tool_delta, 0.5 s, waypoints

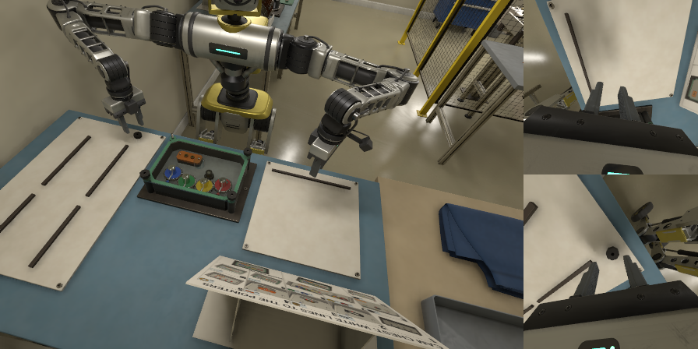R -373 632 689, 0 100 0, 61 0 80, 45. L 212 537 470, 0 100 0, -58 0 -82, 28. Base. Camera 692, 8 77 63, 99 -11 0

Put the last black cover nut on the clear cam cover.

R502503519500500498495 L500500500 B500500500
